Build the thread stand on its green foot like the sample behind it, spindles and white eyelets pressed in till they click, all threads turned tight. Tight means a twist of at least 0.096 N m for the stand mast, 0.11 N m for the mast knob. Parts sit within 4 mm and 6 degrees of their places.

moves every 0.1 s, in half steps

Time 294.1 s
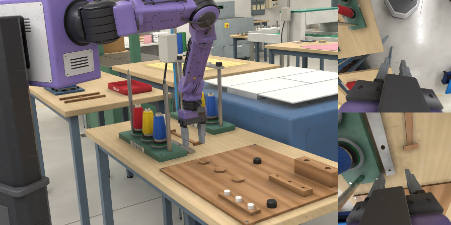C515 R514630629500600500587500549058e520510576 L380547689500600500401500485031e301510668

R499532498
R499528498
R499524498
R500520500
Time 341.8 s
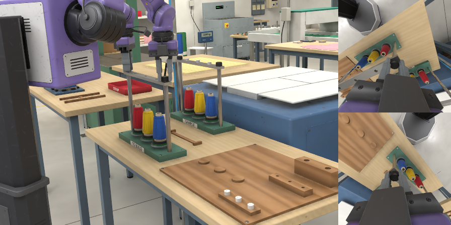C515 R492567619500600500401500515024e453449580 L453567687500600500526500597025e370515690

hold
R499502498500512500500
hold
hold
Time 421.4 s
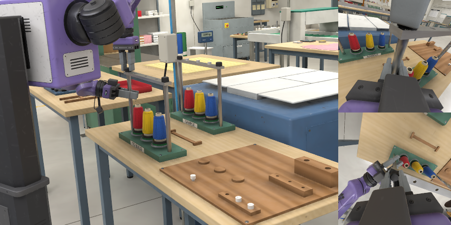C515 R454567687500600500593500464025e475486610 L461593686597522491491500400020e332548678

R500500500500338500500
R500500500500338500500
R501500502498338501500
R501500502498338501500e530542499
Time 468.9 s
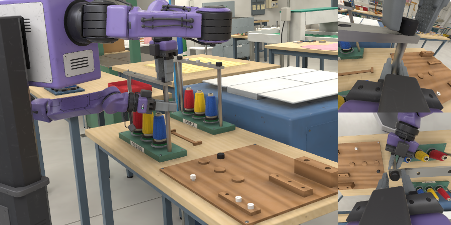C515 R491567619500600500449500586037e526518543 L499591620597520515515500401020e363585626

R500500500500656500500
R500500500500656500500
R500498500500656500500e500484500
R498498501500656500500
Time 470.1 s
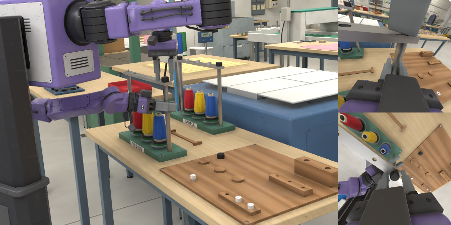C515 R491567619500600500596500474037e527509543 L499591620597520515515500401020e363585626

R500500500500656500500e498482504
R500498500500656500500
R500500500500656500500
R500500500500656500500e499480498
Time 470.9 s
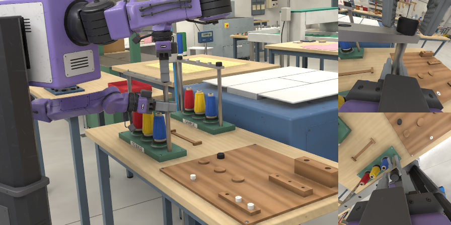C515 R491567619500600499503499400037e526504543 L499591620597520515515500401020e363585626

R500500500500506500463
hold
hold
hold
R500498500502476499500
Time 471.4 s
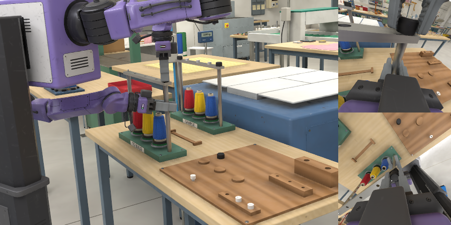C515 R491567619500600499502499400024e526504543 L499591620597520515515500401020e363585626

R500498500500432500500e503516495
R500498500500390500500
R500498500500360500500
R500498500500348500500
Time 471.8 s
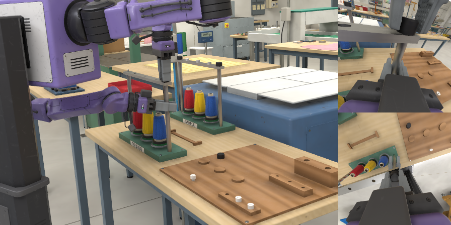C515 R491567619500600499542499409024e526506543 L499591620597520515515500401020e363584626

R500498500500342500500e502522496
R500498500500340500500
R500498500500340500500
R500498500500340500500e502526496
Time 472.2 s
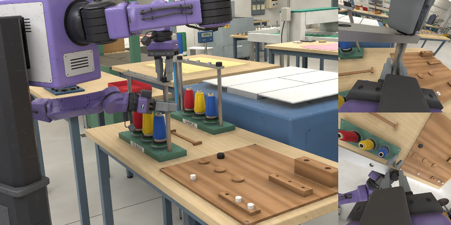C515 R491567619501600500595499467024e527509543 L499591620597520515515500401020e363585626

R500498500500340500500
R500498500500340500500
R500498500500340500500
R500498500500340500500e500522500 Le500500500
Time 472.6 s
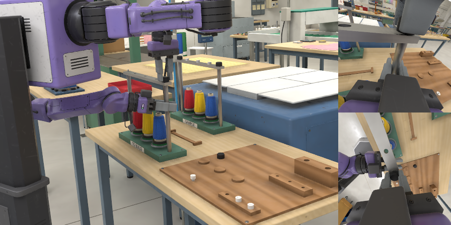C515 R491567619500600501589499546024e527512543 L499591620597520515515500401020e363584626

R500498500500340500500
R500498500500338500500
R500498500499338498500e500522500
R500498500499338498500
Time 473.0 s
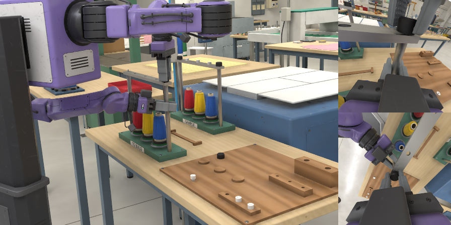C515 R491567619500600501527499596024e527515542 L499591620597520515515500401020e363584626

R500498500499340498500
R500498500499340498500e498526504
R500498500499340498500
R500498500499340498500
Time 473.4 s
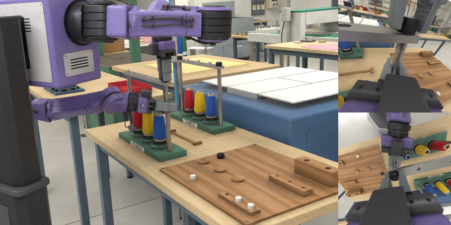C515 R491567619500600500449499586024e526518543 L499591620597520515515500401020e363584626

R500498500500340500500e497524505
R500498500500340500500
R500498500499340498500
R500498500499340498500e496526508
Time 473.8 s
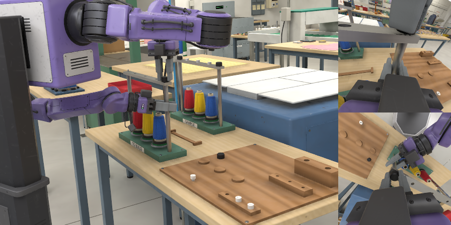C515 R491567619499600500402499522024e526522543 L499591620597520515515500401020e363584626

R500498500499340498500
R500498500500338500500
R500498500502338499500e494530502
R500498500502364499500
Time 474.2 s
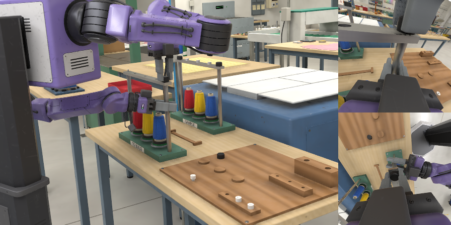C515 R491567619499600499417499444024e526525544 L499591620597520515515500401020e363584626

R500498500502408499500
hold
R500498500500480500500
hold
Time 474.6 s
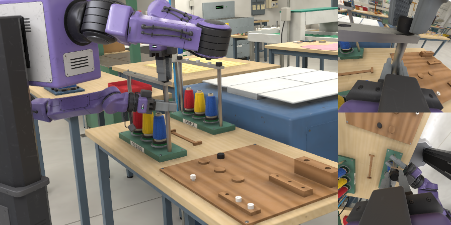C515 R491567619500600499445499416024e525528544 L499591620597520515515500401020e363584626

hold
hold
hold
R500498500502500499513
hold
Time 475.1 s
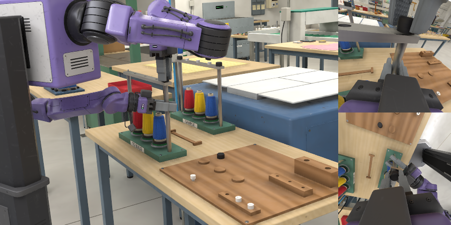C515 R491567619500600499446499416033e525528544 L499591620597520515515500401020e363584626

hold
R500500500500500500500
R500500500500524500500
R500500500500568500500
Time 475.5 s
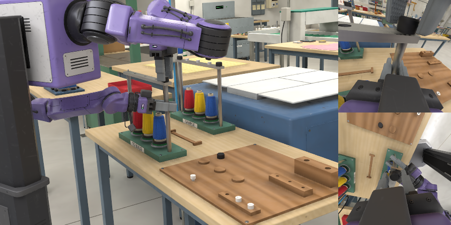C515 R491567619500600500445500416037e525528544 L499591620597520515515500401020e363584626

R500500500500610500500e503482500
R498500501500640500500
R500500500500652500500
R500500500500658500500e505474496
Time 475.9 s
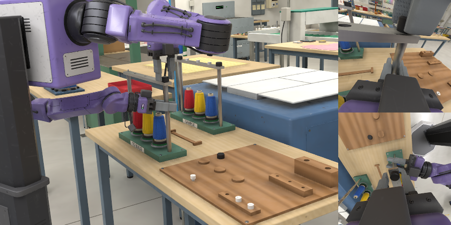C515 R491567619500600500408500462037e526524544 L499591620597520515515500401020e363584626

R500500500500660500500
R498500501501660502500
R498500501501660502500e502480496
R500500500500660500500
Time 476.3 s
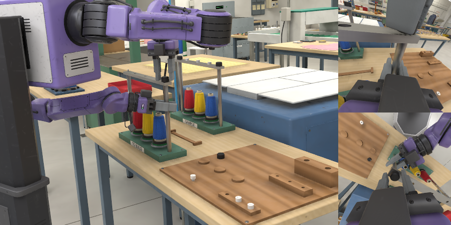C515 R491567619500600500409500541037e526520543 L499591620597520515515500401020e363585626

R500500500500660500500
R501500502500660500500e502478499
R501498502500660500500
R500500500500660500500e502482496
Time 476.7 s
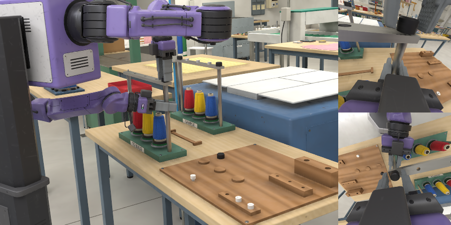C515 R491567619500600500467500594037e527517543 L499591620597520515515500401020e363584626

R500500500500660500500
R498500501500660500500
R498500501500660500500e501480502
R500500500500660500500
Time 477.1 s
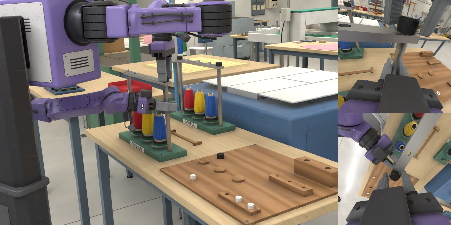C515 R491567619500600500546500589037e527514543 L499591620597520515515500401020e363584626

R500500500500660500500
R500498500500660500500e500482503
R500498500500660500500
R500500500500660500500
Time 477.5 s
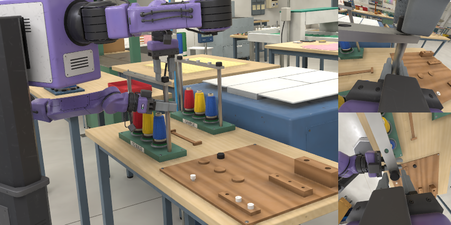C515 R491567619500600500596500528037e527511543 L499591620597520515515500401020e363584626

R500500500500660500500e500484500
R500500500500660500500
R500500500500660500500
R500500500500660500500e498480501
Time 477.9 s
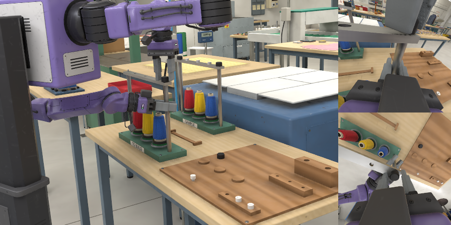C515 R491567619501600500586499450037e527508543 L499591620597520515515500401020e363584626

R498500501500660500500
R498500501500660500500
R498500501502636499500e498484501
R500500500502594499500
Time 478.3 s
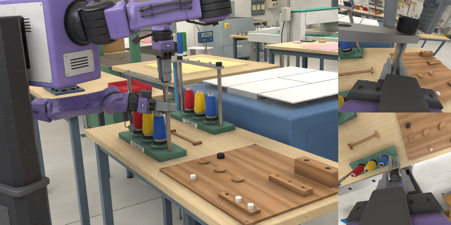C515 R491567619500600499524499403037e526504543 L499591620597520515515500401020e363584626

hold
hold
R500500500500506500463
hold
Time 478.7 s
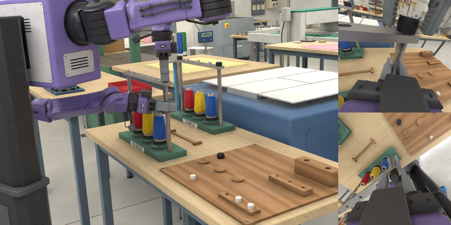C515 R491567619501600500502500400037e526504543 L499591620597520515515500401020e363585626

hold
hold
R500498500500476500500
R500498500500432500500
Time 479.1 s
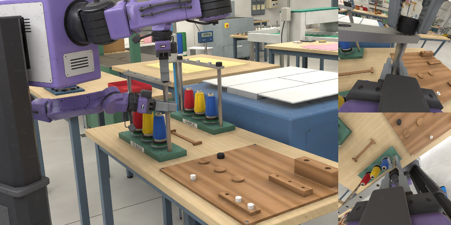C515 R491567619501600500504500400024e526504543 L499591620597520515515500401020e363585626

R500498500500390500500
R500498500500360500500e502522499
R500498500500348500500
R500498500498342501500
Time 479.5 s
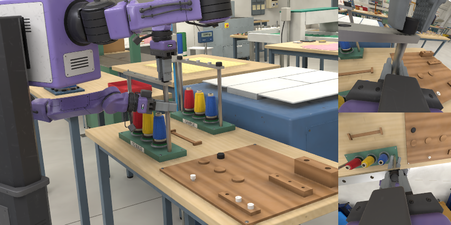C515 R491567619501600500560500420024e526506543 L499591620597520515515500401020e363584626

R500498500498340501500e502522499
R500498500500340500500
R500498500500340500500
R500498500500340500500e502524499
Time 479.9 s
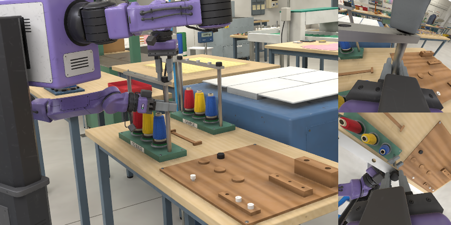C515 R491567619500600500599500488024e527509543 L499591620597520515515500401020e363585626

R500498500499340498500
R500498500499340498500
R500498500499340498500e500522497
R500498500499338498500
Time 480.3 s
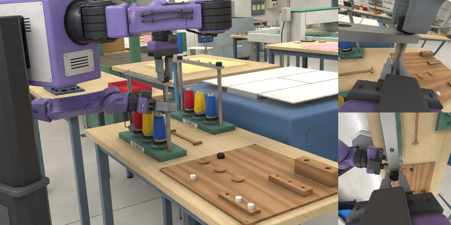C515 R491567619500600501577500563024e527512543 L499591620597520515515500401020e363584626

R500498500499338498500
R500498500499338498500e500524500
R500498500500340500500
R500498500500340500500
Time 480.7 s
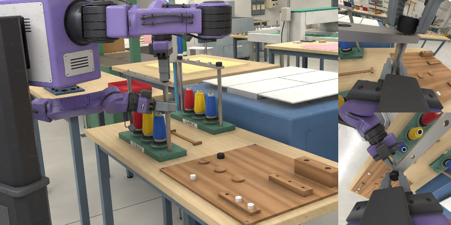C515 R491567619500600500506500600024e527516543 L499591620597520515515499401020e363584626

R500498500500340500500e498522501
R500498500499340498500
R500498500499340498500e498528504
R500498500500340500500
